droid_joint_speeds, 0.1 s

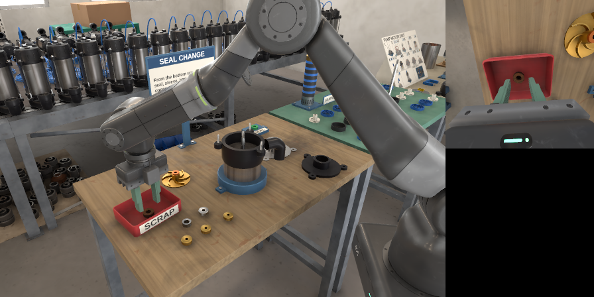R joints 2 55 63 0 62 34, 676 -89 44, 0 0 -100, -59 -81 0, 39. Torso joints 376. Camera 400 492 534, 13 -86 -49, -99 -15 -1

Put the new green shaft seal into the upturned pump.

[0.22, -0.22, 0.06, 0.00, 0.16, -0.09, 0.65, -0.001]
